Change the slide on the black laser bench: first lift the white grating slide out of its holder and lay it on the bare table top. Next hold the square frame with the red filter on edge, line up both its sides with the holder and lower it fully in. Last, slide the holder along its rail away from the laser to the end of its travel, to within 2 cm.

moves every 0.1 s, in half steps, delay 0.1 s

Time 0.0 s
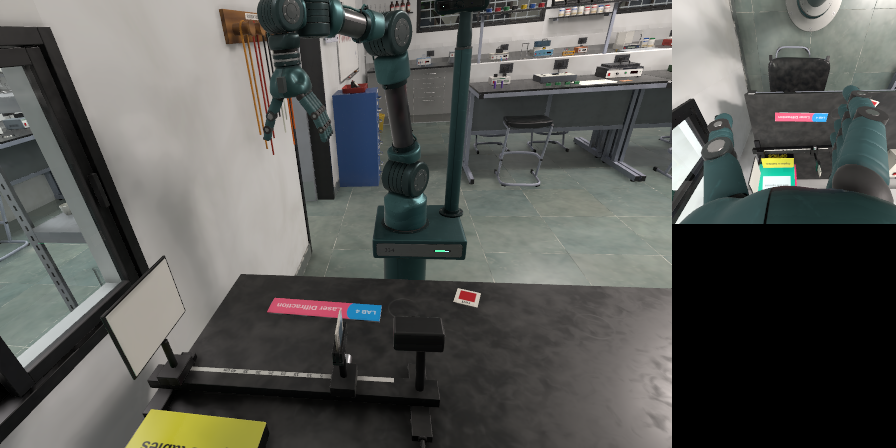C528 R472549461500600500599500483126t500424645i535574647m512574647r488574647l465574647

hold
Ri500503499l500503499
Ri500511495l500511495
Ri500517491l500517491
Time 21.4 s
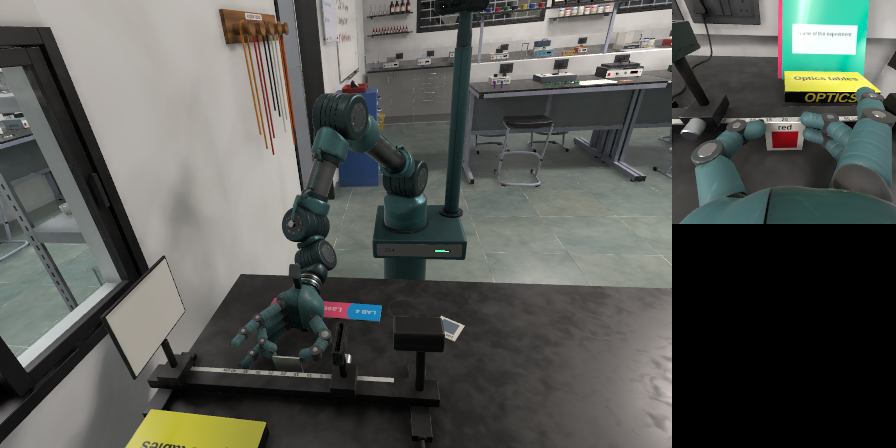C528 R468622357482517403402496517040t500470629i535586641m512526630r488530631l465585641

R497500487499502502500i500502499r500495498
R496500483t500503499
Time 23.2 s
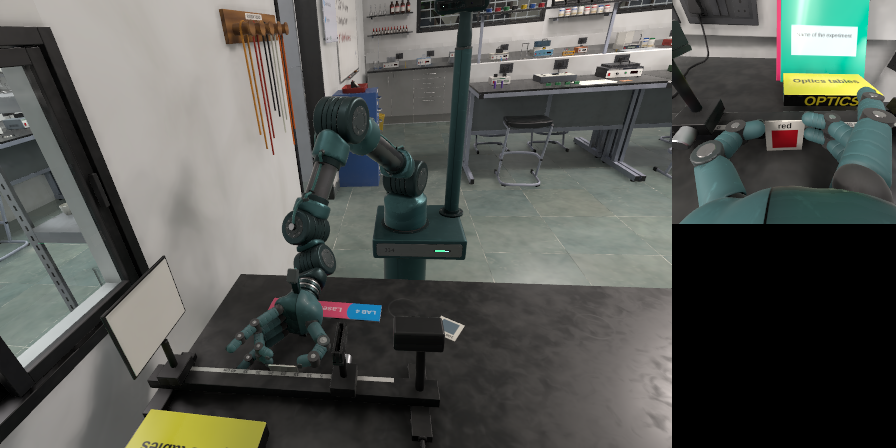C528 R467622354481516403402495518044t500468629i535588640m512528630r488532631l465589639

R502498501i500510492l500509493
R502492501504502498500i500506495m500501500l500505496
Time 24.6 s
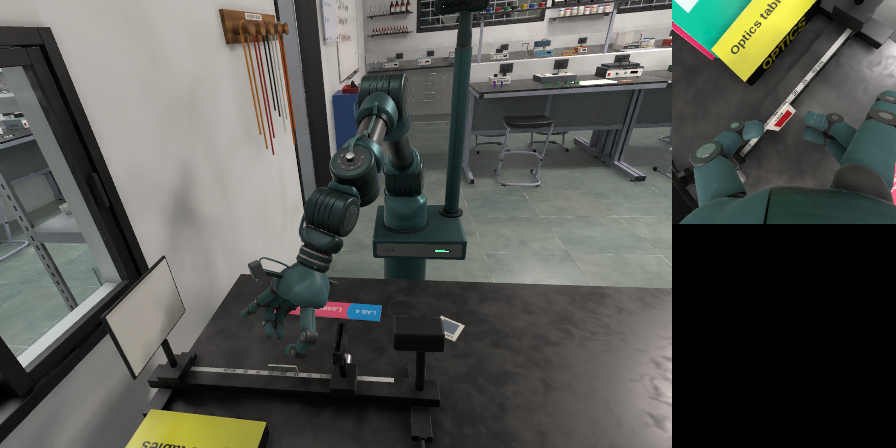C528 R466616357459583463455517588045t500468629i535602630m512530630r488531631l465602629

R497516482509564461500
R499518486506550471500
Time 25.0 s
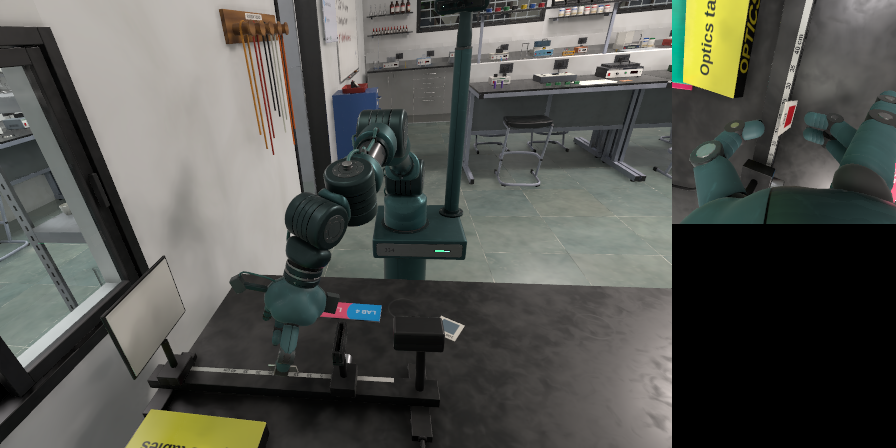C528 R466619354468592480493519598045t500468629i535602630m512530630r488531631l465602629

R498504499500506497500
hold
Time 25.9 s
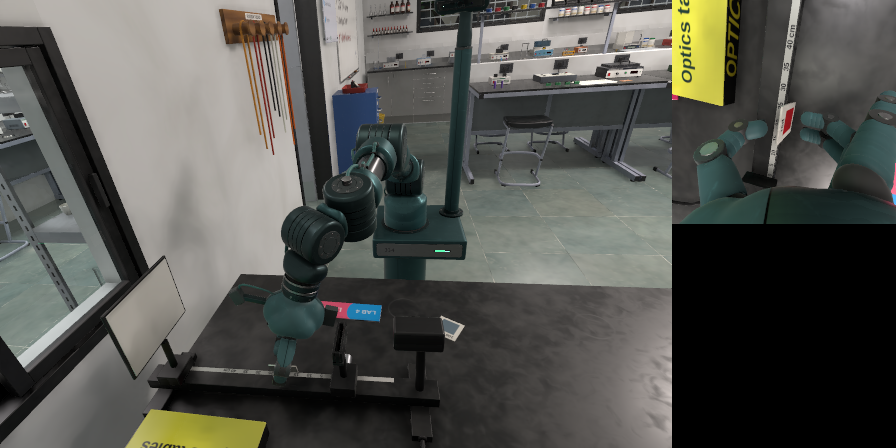C528 R466624355468593484496515599035t500472629i535602630m512525631r488525631l465602629

R504506508503500500500t500503500m500495500r500495500
R504502508m500495500r500495500
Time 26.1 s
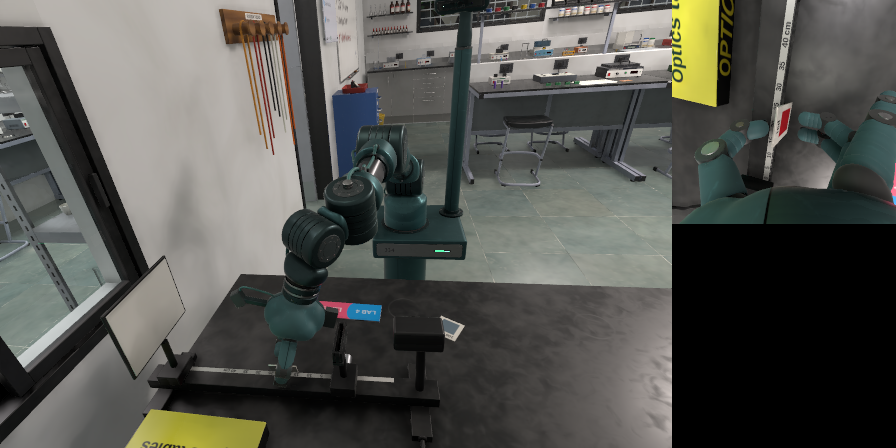C528 R466625356468594485496515599031t500473629i535602630m512522631r488522631l465602629

R502500507503500500500t500503499m500495500r500495500
R502500507t500504499m500495500r500495500
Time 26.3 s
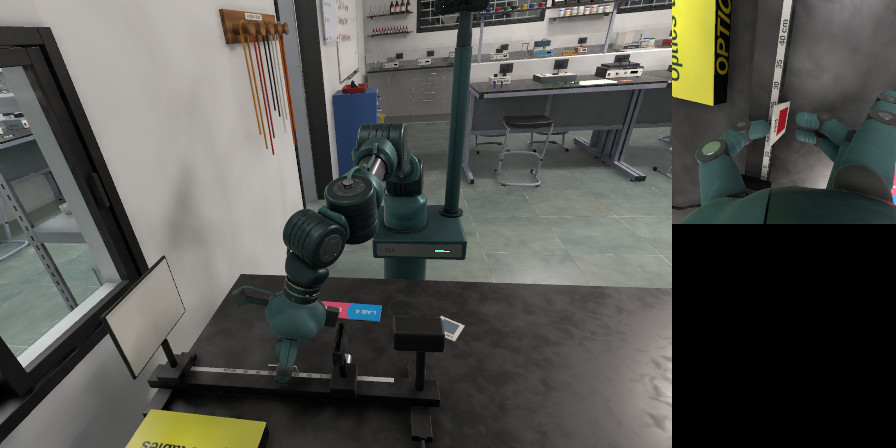C528 R466625356468594485496514599028t500474629i535602630m512520631r488520631l465602629

R503500505t500504499m500495500r500495500
R502502504502500501500t500504500m500495500r500495500
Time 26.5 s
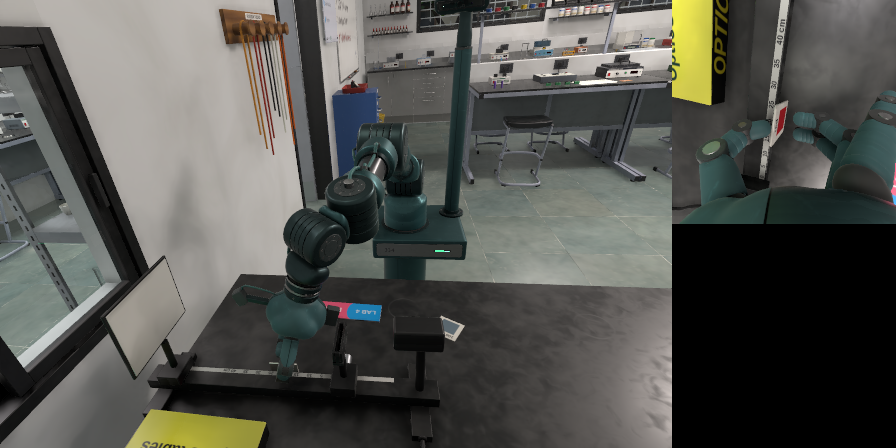C528 R466625357468594486496513599022t500476629i535602630m512517631r488517631l465602629

R500502503t500504500m500495500r500495500
R502504501t500505500m500495500r500495500
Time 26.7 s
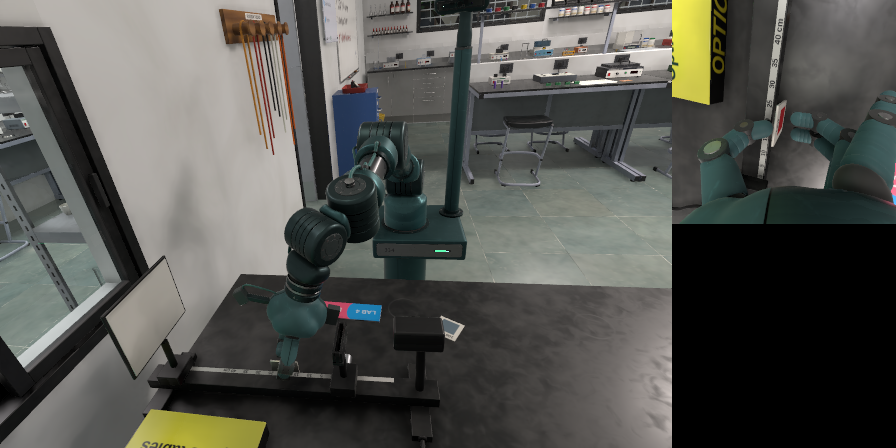C528 R466625357468594486496513599019t500478629i535602630m512514631r488515631l465602629

R502502501t500505499m500495500r500495500
R502502501t500505499m500495500r500495500
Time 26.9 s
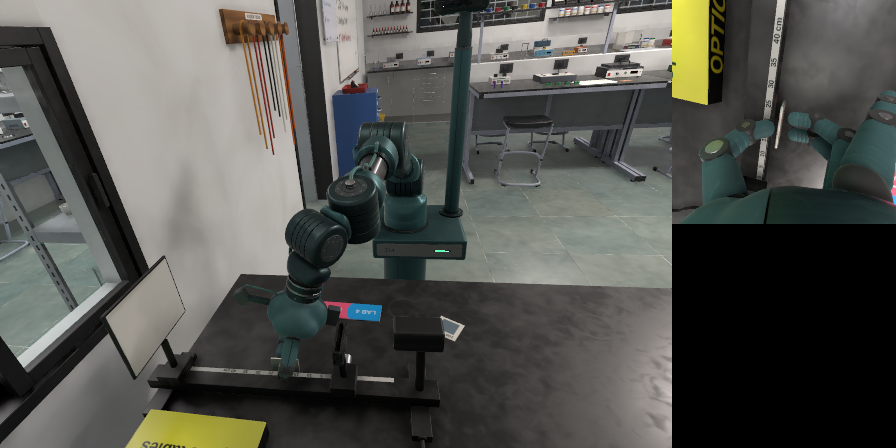C528 R467626357468594487496513599012t500480629i535602630m512511631r488511631l465602629

R500502503t500505499m500495500r500495500
R502500504t500505500m500495500r500495500
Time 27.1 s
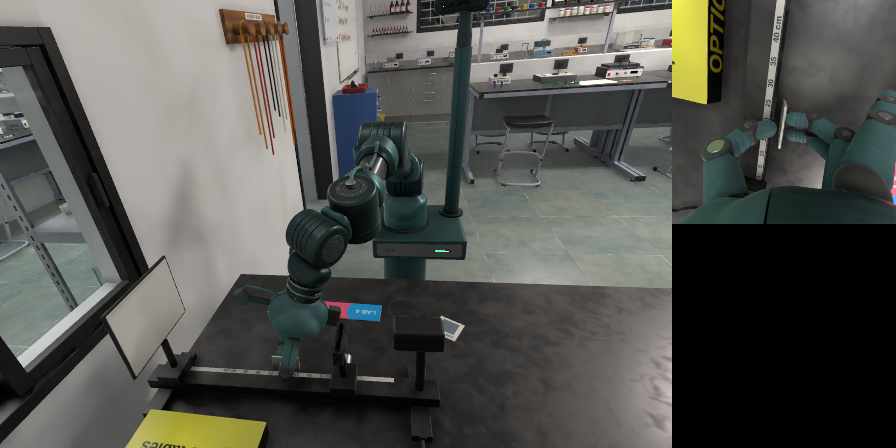C528 R467626358468594487496513599007t500483629i535602630m512508631r488508631l465602629

Rt500505500r500496500
Rt500505500
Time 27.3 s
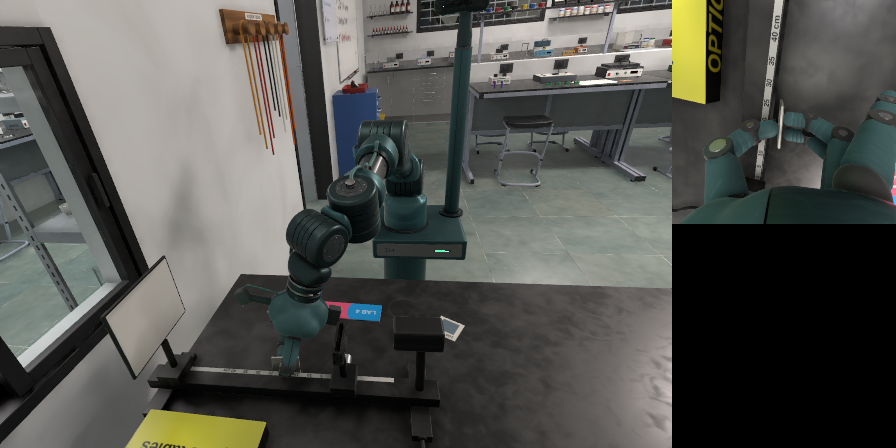C528 R467626358468594487496513599002t500485629i535602630m512505631r488505631l465602629

R499500502t500506500
Rt500502499m500498499r500498499l500500501
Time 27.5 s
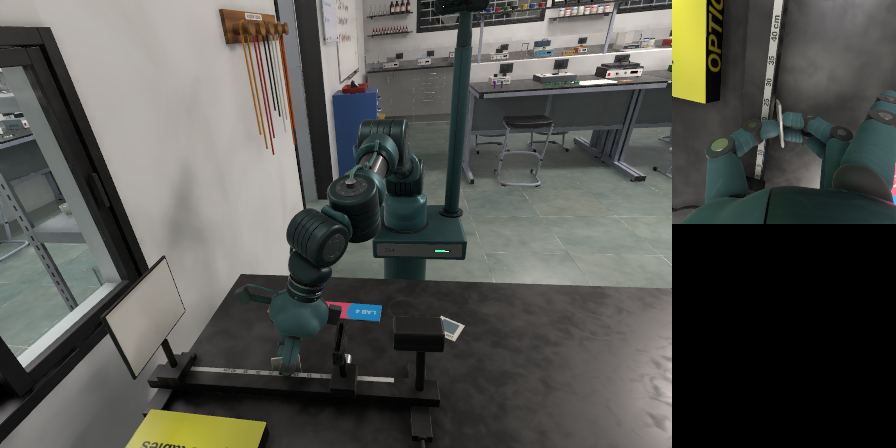C528 R467626358468594487496513599000t500487629i535602630m512505631r488505631l465602629

Rt500503497i500498502m500496497r500496497l500497503
Rt500504496i500494505m500495496r500495496l500494505
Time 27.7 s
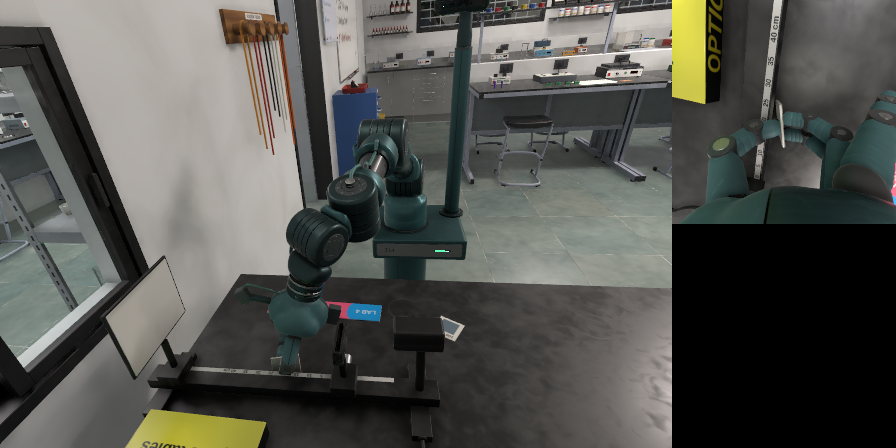C528 R467626358468594487496513599000t500487629i535601630m512505631r488505631l465602630

R500496503i500492507m500495497r500495497l500494505
R502486507500498500500t500505497i500493506m500495498l500494505
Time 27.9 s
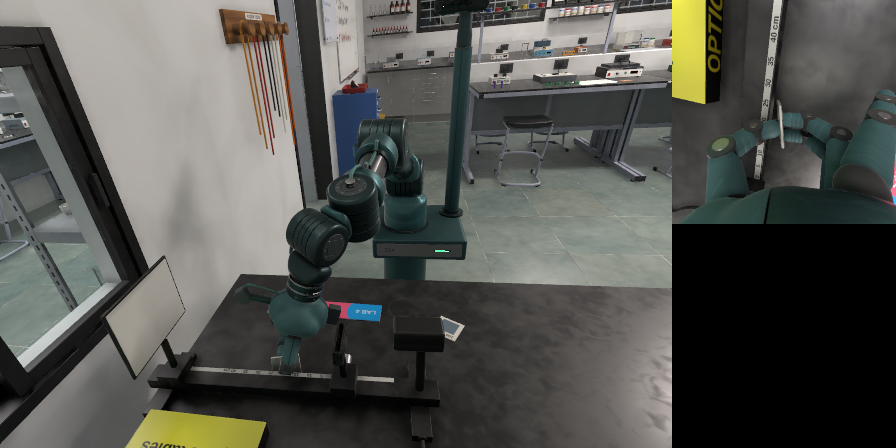C528 R467626358468594487496513599000t500487628i535597634m512504630r488504630l465598633

R504468511500492500500i500493505l500494505
R506446515502484501500l500493505
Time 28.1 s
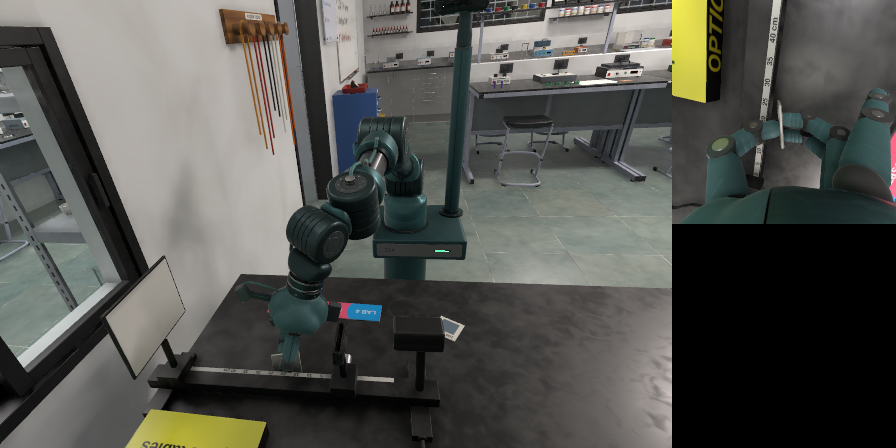C528 R467623359468594486494513599000t500487628i535593637m512504630r488504630l465595636

R511426515503470503500i500496503l500493505
R519408508507450504500i500495503l500494504
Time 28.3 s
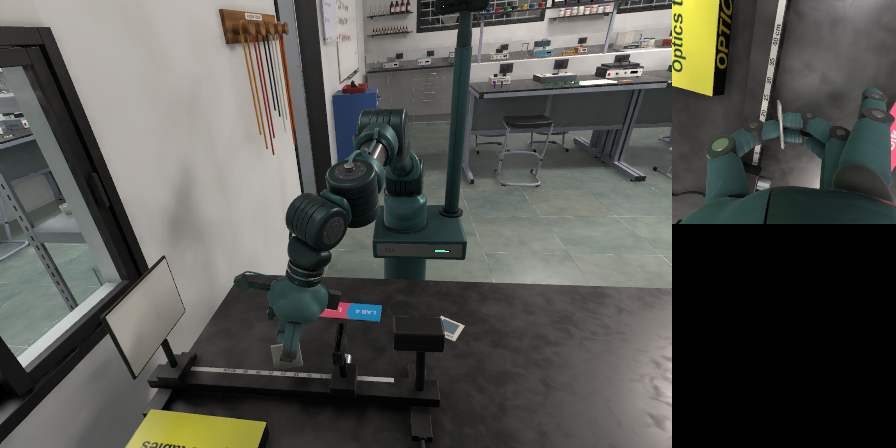C528 R468616361468593484485512598000t500487628i535590639m512504630r488504630l465590639

R524396499509432505500i500496502l500495503
R529392490509420508500
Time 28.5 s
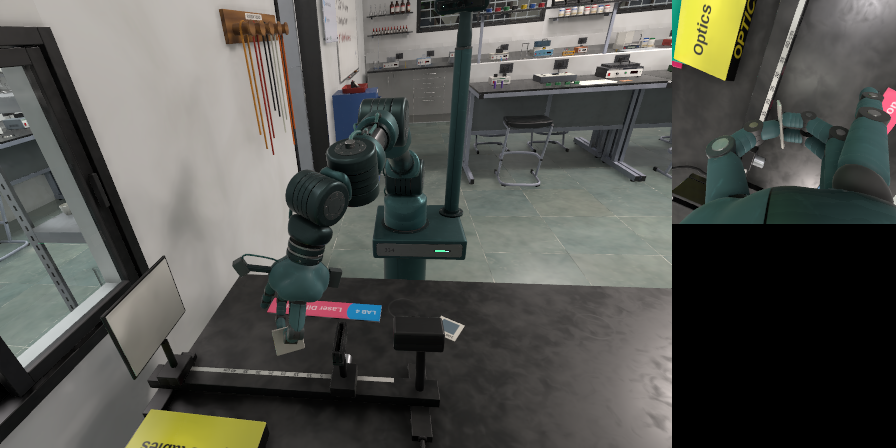C528 R470609361470594481470509595000t500487628i535588641m512504630r488504630l465588640

R535398483508414509500i500497501
R546414473508410512500i500495502l500497501
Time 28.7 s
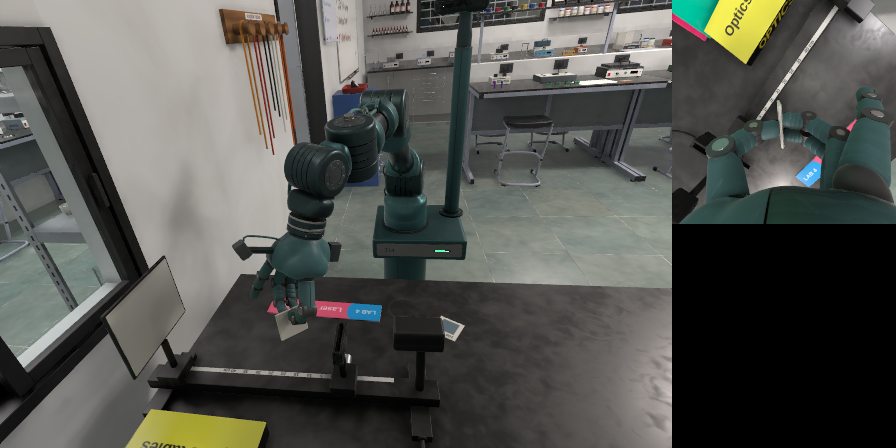C528 R473598360473593476445505583000t500487628i535586641m512504630r488504630l465586642

R552436465507414511500
R557454459504420511500i500494503l500497502
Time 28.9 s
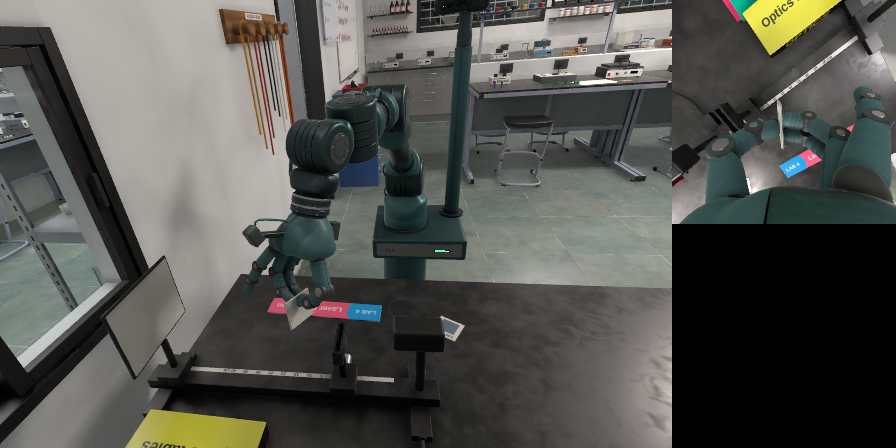C528 R479589356478593470418499557000t500487628i535582643m512504630r488504630l465583643

R557474456502432510500l500496502
R556490458501446506500
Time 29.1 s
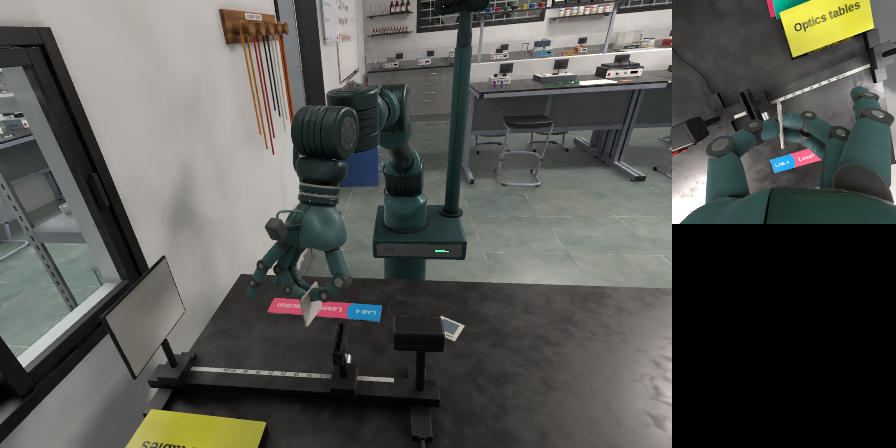C528 R483586353482593467409496540000t500487628i535580644m512504630r488504630l465583643

R544500466500464503500l500499500
R530504476499478502500l500499500
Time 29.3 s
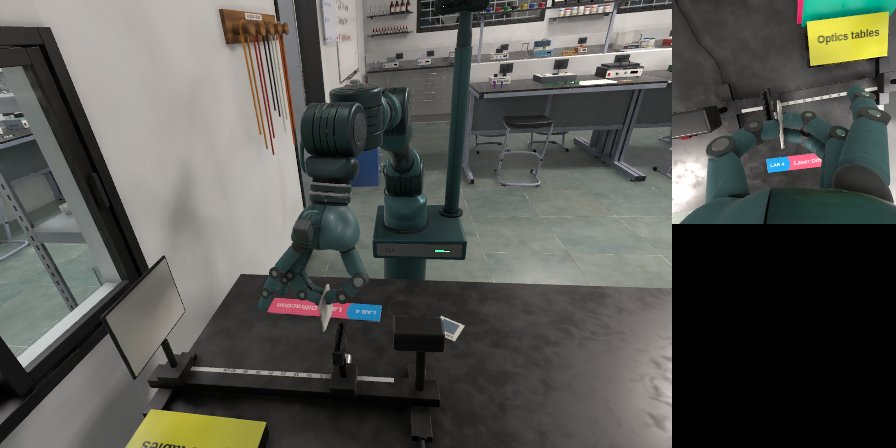C528 R489586349486593465403494525000t500487628i535578645m512504630r488504630l465580645

R518506484499488502500l500498501
hold
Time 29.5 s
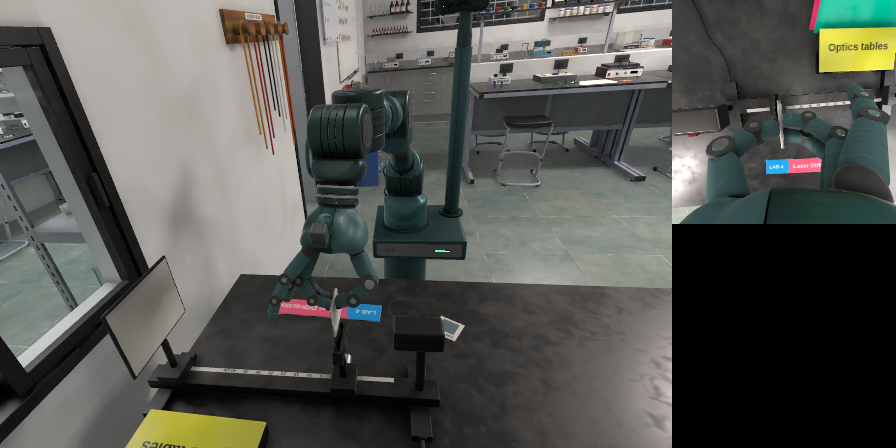C528 R491586347487592464402494518000t500487628i535578645m512504630r488504630l465579644

R501500498
hold
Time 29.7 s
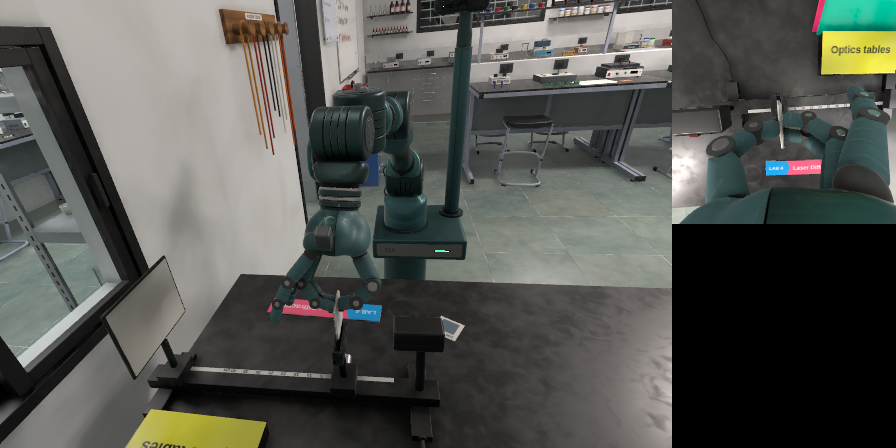C528 R492586346487592463402493517000t500487628i535578645m512504630r488504630l465578645

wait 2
R498502499
R497506497
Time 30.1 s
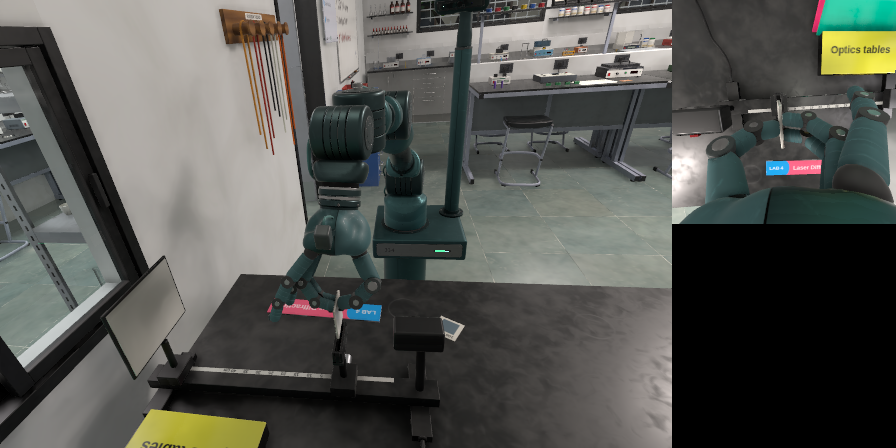C528 R492586346488592463402493517000t500487628i535578645m512504630r488504630l465578645

R494510498501498498500
R496512499
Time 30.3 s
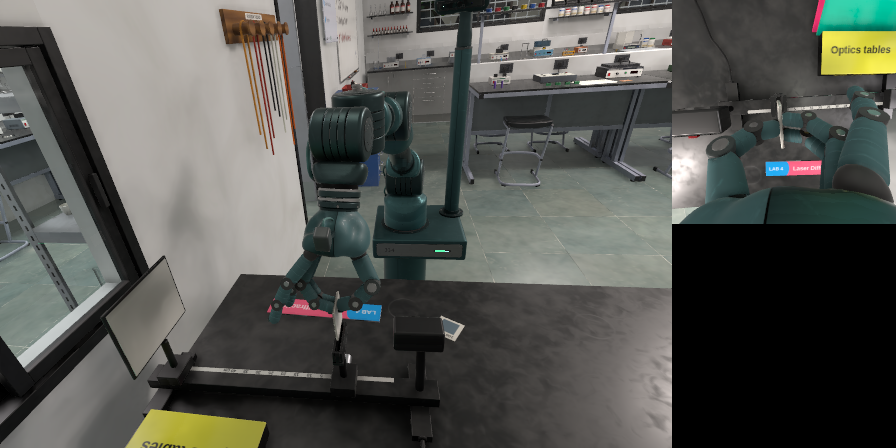C528 R492587346488592463402494517000t500487628i535578645m512504630r488504630l465578645

R497512497503500500500
R503512497503500500500
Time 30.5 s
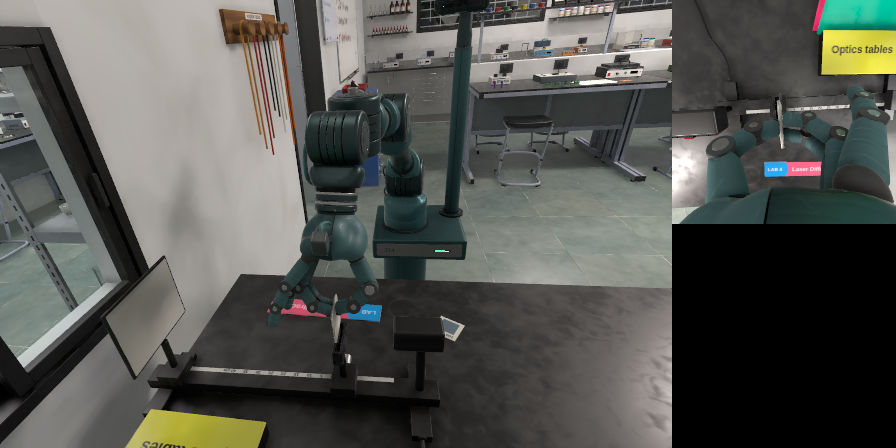C528 R491588346488593464402494516000t500487628i535578645m512504630r488504630l465578645

R501514498503500500500
R500514500503500500500
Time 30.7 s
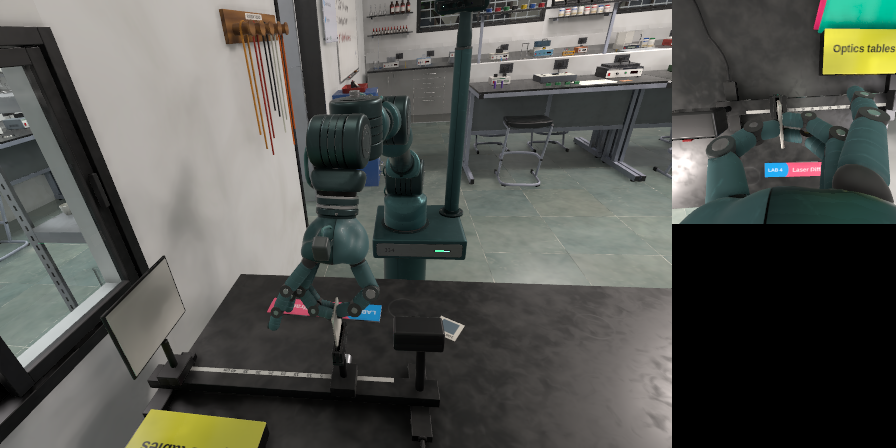C528 R491589346488593465402494516000t500487628i535578645m512504630r488504630l465578645

R500514500503500500500
R500512500
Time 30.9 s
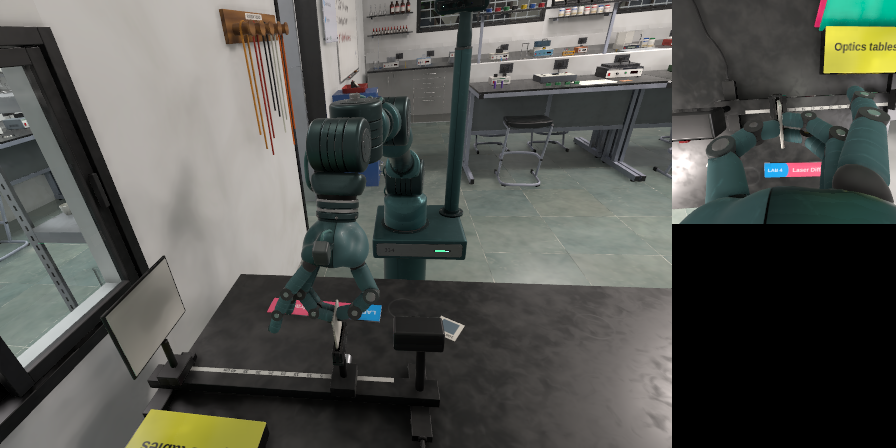C528 R491591346488593466402494516000t500487628i535578645m512504630r488504630l465578645

R500512500
R500512500
